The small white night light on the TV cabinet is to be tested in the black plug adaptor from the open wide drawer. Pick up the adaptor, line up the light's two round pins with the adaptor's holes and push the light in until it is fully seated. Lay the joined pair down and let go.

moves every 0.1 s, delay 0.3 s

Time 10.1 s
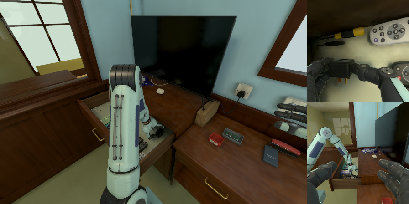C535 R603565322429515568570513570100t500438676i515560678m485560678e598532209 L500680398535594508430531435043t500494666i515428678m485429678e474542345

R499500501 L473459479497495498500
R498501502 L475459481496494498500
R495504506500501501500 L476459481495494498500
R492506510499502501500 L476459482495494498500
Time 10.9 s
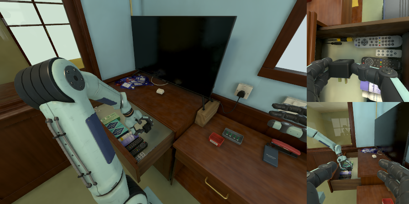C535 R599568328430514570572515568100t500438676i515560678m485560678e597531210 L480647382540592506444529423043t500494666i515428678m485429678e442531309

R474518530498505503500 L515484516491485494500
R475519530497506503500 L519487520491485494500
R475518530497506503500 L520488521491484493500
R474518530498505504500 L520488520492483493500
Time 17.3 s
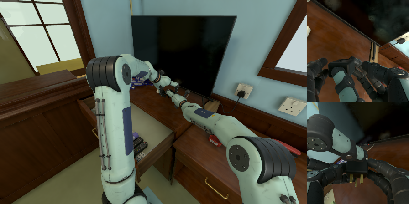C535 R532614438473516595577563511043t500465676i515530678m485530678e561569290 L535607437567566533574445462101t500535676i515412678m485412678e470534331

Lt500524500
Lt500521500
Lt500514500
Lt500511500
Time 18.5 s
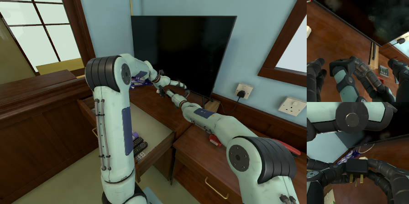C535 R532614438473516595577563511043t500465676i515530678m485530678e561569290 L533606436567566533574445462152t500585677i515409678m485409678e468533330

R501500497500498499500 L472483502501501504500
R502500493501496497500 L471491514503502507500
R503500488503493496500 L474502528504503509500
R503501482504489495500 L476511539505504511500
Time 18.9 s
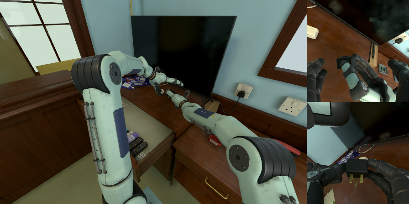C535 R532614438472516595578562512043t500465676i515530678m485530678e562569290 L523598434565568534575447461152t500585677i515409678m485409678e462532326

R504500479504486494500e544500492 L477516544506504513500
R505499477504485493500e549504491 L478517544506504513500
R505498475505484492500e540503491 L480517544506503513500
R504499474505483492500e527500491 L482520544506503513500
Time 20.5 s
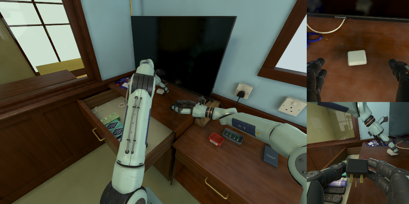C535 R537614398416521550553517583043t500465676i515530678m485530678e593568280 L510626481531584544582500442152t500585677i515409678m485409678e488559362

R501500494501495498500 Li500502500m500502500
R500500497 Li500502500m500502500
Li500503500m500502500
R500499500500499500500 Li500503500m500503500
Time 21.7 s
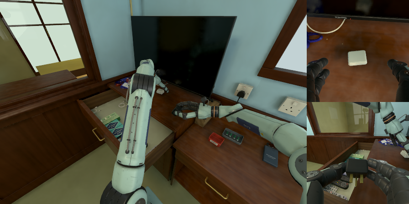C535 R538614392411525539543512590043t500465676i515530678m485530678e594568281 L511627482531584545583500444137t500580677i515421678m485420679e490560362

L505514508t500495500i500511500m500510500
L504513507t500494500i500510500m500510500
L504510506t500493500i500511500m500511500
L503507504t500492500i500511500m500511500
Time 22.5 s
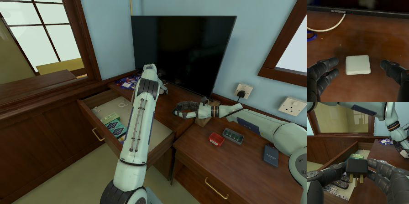C535 R538614392411525539543512589043t500465676i515530678m485530678e594568281 L514636487530584545584500446093t500562677i515447678m485446678e493568368

Lt500501500i500503500m500503500
Lt500493499i500509499m500510499
Lt500499500i500501500m500501500
Lt500495500i500502500m500502500
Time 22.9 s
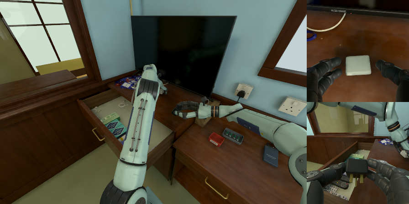C535 R538614392411525539543512590043t500465676i515530678m485530678e594568281 L514636487530584545584500446080t500553677i515451678m485450678e493568368

Lt500495500i500503500m500503500
Lt500491500i500508500m500508500
Rt500520495 Lt500489500i500511500m500511500
Lt500489500i500504500m500505500
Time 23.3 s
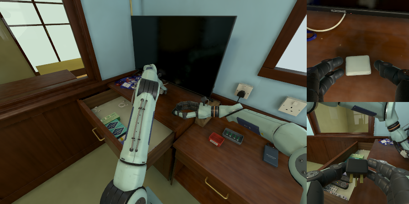C535 R538614392411525539543512590043t500465676i515530678m485530678e594568281 L514636487530584545584500446072t500549677i515455678m485455678e493568368

Lt500495500i500504500m500505500
Lt500493498i500505499m500506499
Lt500485496i500514498m500514497
Lt500475493i500520496m500520495
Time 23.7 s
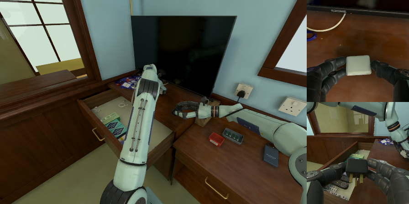C535 R538614392411525539543512590043t500464676i515529678m485529678e594568281 L514636487530584545584500446057t500540677i515461678m485461678e493567368

Ri500484495m500484495 Lt500476493
Li500519495m500520495
Rt500520495 Lt500477494i500519496
Li500518496m500519496
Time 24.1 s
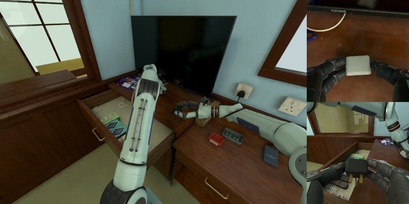C535 R538614392411525539543512590043t500464676i515529678m485529678e594568281 L514636487530584545584500446054t500539676i515463678m485463678e493568368

hold
L500498500t500478495
L500495499m500518496
L500489497500499499500t500479495
L500482492499499498500i500517496
L499475485497499496500
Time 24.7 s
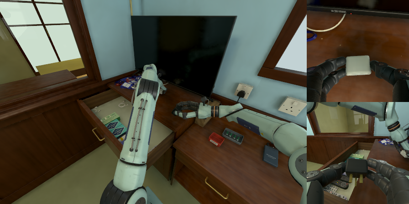C535 R538614392411525539543512590043t500464676i515529678m485529678e594568281 L514635487530584545584500446054t500539676i515463678m485463678e493567367

L499470476495499493500
L499469468493498490500
L499473462491498488500
L500478459490497486500
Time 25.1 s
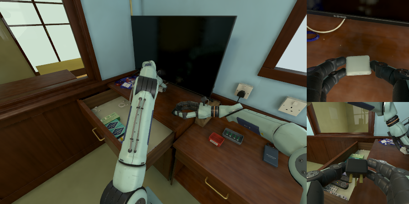C535 R538614392411525539543512590043t500464676i515529678m485529678e594568281 L514624479535583542585491448054t500539676i515463678m485463678e490560363

L499482457490497485500
L499484456489497484500
L499486455489498484500
L499487456489498484500
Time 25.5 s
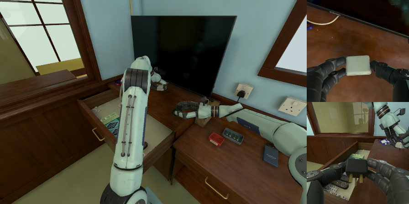C535 R538614392411525539543512590043t500464676i515529678m485529678e594569281 L514615462550580534583467454054t500539676i515463678m485463678e482548352

L499486455488497484500
L499486456488497485500
L499487455489498485500
L500488456489498484500
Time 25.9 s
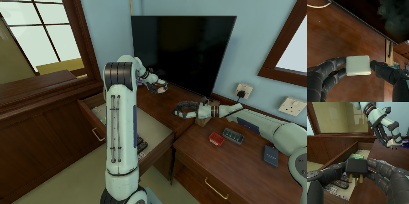C535 R538614392411525539543512590043t500464676i515529678m485529678e594569281 L514610445565572526575445464054t500539676i515463678m485463678e471539341

L501489457489498484500
L505494461490498486500
L510500465491498488500
L515505470492498489500
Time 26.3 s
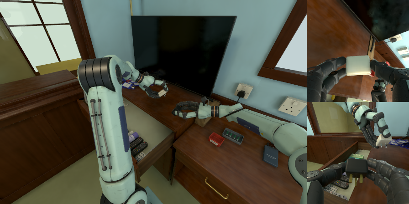C535 R538614392411525539543512590043t500464676i515529678m485529678e594569281 L514604425580557519560423478054t500539676i515463678m485463678e460534330

L517509477494499491500
L515510483495499494500
L511507490497500496500
L506503494
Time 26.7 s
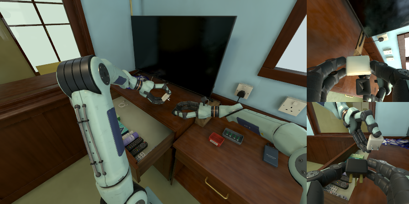C535 R538614392411525539543512590043t500464676i515529678m485529678e594568281 L520606414587547516550414487054t500539676i515463678m485463678e456532324

L502502497499500499500
hold
hold
hold
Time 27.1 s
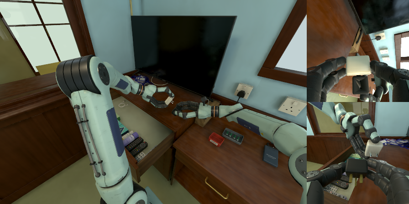C535 R538614392411525539543512590043t500464676i515529678m485529678e594568281 L523608411588544515546412490054t500539676i515463678m485463678e456532324

L499499496
L498499491500501500500
L497499484
L497500480501501500500
L496500478501501500500
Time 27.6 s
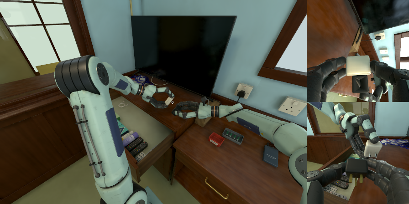C535 R538614392411525539543512590043t500464676i515529678m485529678e594568281 L522608408588544514546412490054t500539676i515463678m485463678e455532323

L497499480500502500500
L499500486
L501501490
L503502494
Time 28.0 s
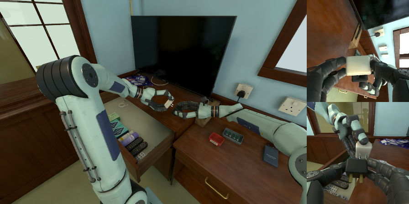C535 R538614392411525539543512590043t500464676i515529678m485529678e594568281 L521608401589544514546412488054t500539676i515463678m485463678e450531316

L504502496
L505502497
L505502497
L503502498
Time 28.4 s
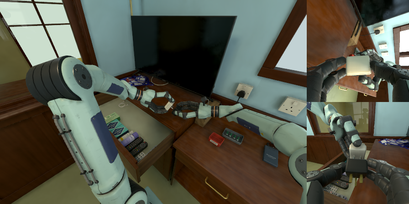C535 R538614392411525539543512590043t500464676i515529678m485529678e594568281 L522609398589544513546412488054t500539676i515463678m485463678e448530315

L502501499
L501501499
hold
hold
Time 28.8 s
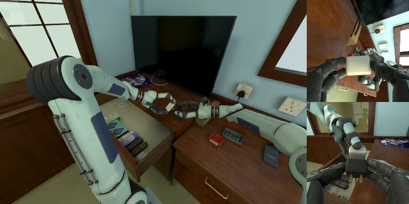C535 R538614392411525539543512590043t500464676i515529678m485529678e594568281 L523610397589544513546412488054t500539676i515463678m485463678e448530315

hold
L502501499
L504502498
L506503497
L506503496
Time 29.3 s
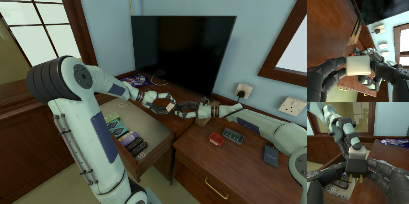C535 R538614392411525539543512590043t500464676i515529678m485529678e594568281 L524610397589544513545412488054t500539676i515463678m485463678e449530315

L505503496
L505503497
L505503497
L505503497
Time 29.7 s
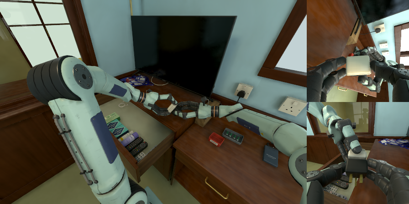C535 R538614392412525539543512590043t500464676i515529678m485529678e594568281 L526611395589544513546412488054t500539676i515463678m485463678e449530315

L504502497
hold
hold
L502500498
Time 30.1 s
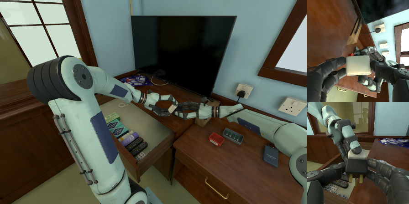C535 R538614392412525539543511590043t500464676i515529678m485529678e595569281 L527612395589544514545412488054t500539676i515463678m485463678e449530315

L500500499
L498499500
L497498501
L497498502
L497498502t500480495m500517496
hold
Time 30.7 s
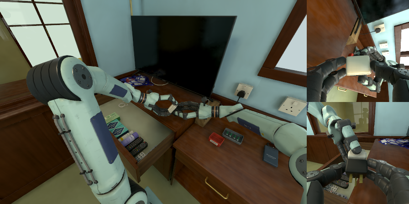C535 R538614392411525539543512590043t500464676i515529678m485529678e594568281 L526611395589544513545412488054t500539676i515463678m485463678e449530315

L498499501
hold
hold
Rt500510498i500492498m500492498
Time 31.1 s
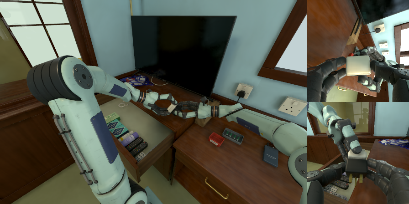C535 R537614392411525539543512589046t500462677i515530678m485530678e594568281 L525611396589544513546412488054t500539676i515463678m485463678e449530315

R502500499t500499500i500499500m500499500
Ri500501500m500501500
R502500499
Rt500500499i500501500m500501500
Rt500499500i500501500m500501500
Rt500496500i500505500m500505500
Rt500491500i500511500m500511500
Rt500489500i500513500m500513500
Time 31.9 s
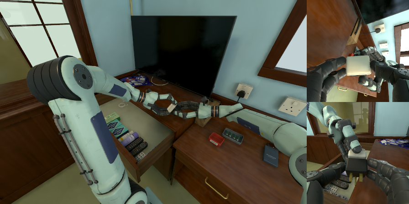C535 R538614392411525539543512589049t500461676i515532678m485532678e594568281 L525611396589544513546412488054t500539676i515463678m485463678e449530315

Rt500489500i500514500m500514500
Ri500510500m500510500
Rt500497500
hold
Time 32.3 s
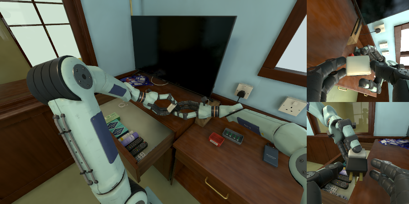C535 R538614392411525539543512590075t500449676i515546678m485546678e594568281 L525611396589544513546412488054t500539676i515463678m485463678e449530315

Rt500501500
hold
R501500499
R503499499 L499499500
R506498497 L496497502
R513496494 L492495504500499500500
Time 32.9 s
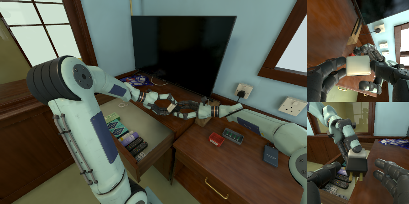C535 R538614392411525539543512590080t500448676i515550678m485550678e594568281 L525611396589544513546412488054t500539676i515463678m485463678e449530315

R522494490 L489494506498498500500
R532491485 L489495507495497499500
R540489482 L491497507492495498500
R542488481 L495500505489492497500
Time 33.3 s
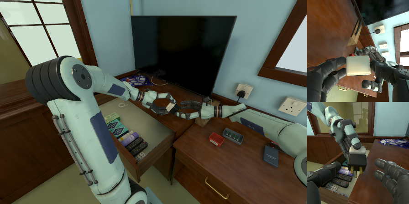C535 R545612389412525540543511589080t500448676i515550678m485550678e597567278 L522609398589544514546412491054t500539676i515463678m485463678e448530314

R540489482 L499503503486490497500
R532491486 L501505502485489497500
R522494491 L501506502485489497500
R511496495 L501505501485489497500
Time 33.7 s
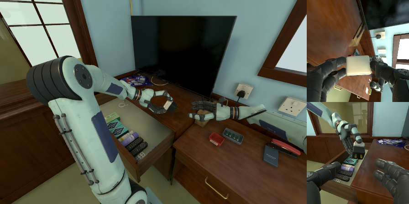C535 R560608382412525540544511589080t500448676i515550678m485550678e605565271 L520609400589543516543410509054t500539676i515463678m485463678e448530315

R504499498 L501506501484489497500
R501500499 L501505502484489497500
L501505502485489497500
L501505502485489497500
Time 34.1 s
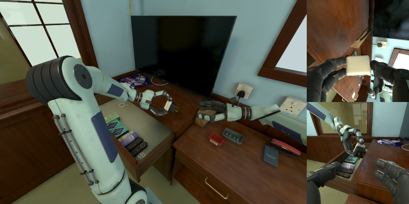C535 R566606380412525540543511589080t500448676i515550678m485550678e607564269 L520612401588544520535413535054t500539676i515463678m485463678e448530315

L502505501485489497500
L501506502485489497500
L501505502485489497500
L501505502484489497500
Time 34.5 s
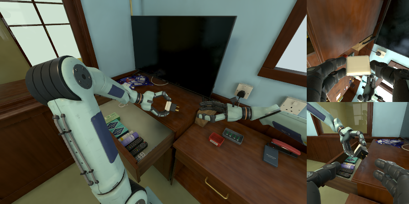C535 R566606379411525539543512589080t500448676i515550678m485550678e607565269 L521614402586545524524423559054t500539676i515463678m485463678e448530314

L501505502484489497500
L501505501485489497500
L501505501485489497500
L501505502485489497500
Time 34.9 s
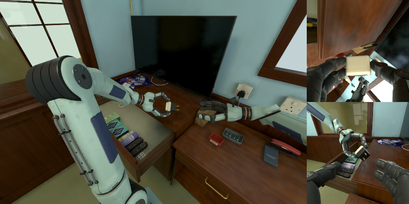C535 R566606379411525539543512590080t500448676i515550678m485550678e607565269 L521617403584547528507441580054t500539676i515463678m485463678e449530315

L502506502485489496500
L502506502484489496500
L501505502484489497500
L501505503485490497500
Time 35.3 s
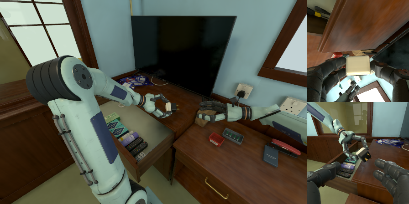C535 R566606379411525539543512590080t500448676i515550678m485550678e607565269 L522619404582549530493457590054t500539676i515463678m485463678e449530315

L502506502485490497500
L504510504486490497500
L506514506488491498500
L509519509490493498500
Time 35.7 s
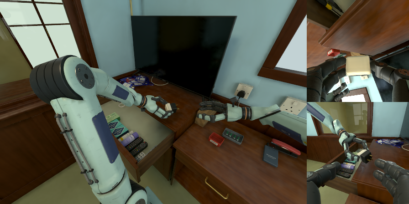C535 R566606379411525539543512590080t500448676i515550678m485550678e607565269 L522622405579552531477480595054t500539676i515463678m485463678e450530316

L511524511492495499500
L511525511495496499500
L509523509497497499500
L506518506498498499500
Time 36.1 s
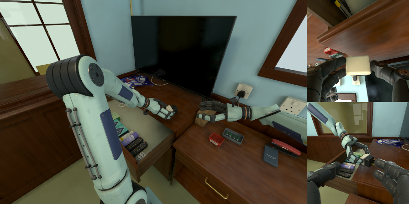C535 R566606379412525540543511589080t500448676i515550678m485550678e607565269 L527631409578555530466497594054t500539676i515463678m485463678e456532324

L502512503
L500508500
L500504499
L500502500
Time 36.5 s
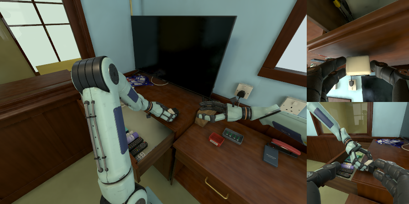C535 R566606379412525539543512589080t500448676i515550678m485550678e607565269 L529638411577555531463500593054t500539676i515463678m485463678e461534331

hold
hold
Lt500485497i500513497m500513497
Lt500495499i500505499m500505499
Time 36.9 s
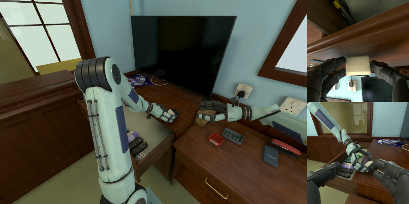C535 R566606379411525539543512590080t500448676i515550678m485550678e607565269 L529639411578555531463500593056t500541676i515462678m485462678e462535332

Lt500501500i500499500m500499500
hold
Li500499500m500499500
L500500500t500501500i500499500
Lt500503500i500497500m500497500
Lt500507500i500492500m500492500
Lt500510500i500490500m500489500
Lt500511500i500489500m500489500
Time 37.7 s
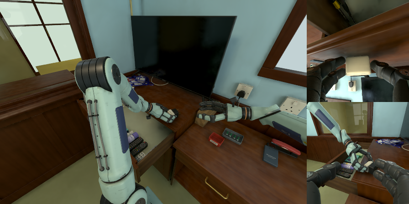C535 R566606379411525539543512590080t500448676i515550678m485550678e607565269 L528639411577555531463500593060t500542676i515460678m485460678e462535332

Lt500511500i500489500m500489500
Lt500508500i500491500m500491500
Lt500505500i500494500
hold
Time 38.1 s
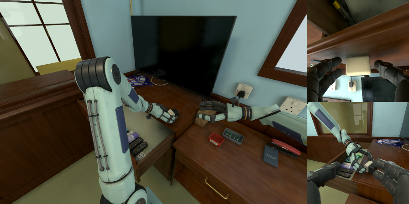C535 R566606379411525539543512590080t500448676i515550678m485550678e607565269 L529639411577555531463500593084t500554676i515448678m485448678e462535332

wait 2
L499499499
L498497499
L495494498
L490488496
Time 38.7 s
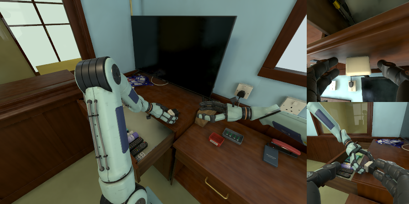C535 R566606379411525539543512590080t500448676i515550678m485550678e607565269 L528639411577555531463500593094t500559676i515443678m485442678e461535332

L484480493
L478471491
L473465489
L470461488
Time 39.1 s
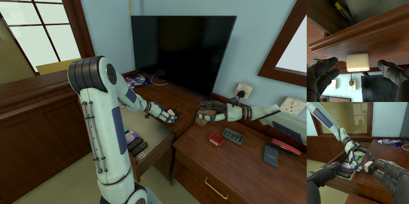C535 R566606379411525539543512590080t500448676i515550678m485550678e607565269 L524634409577555531463499593094t500559676i515443678m485442678e457533327

L471462489
L478470492
L486481494
L493491497499500500500
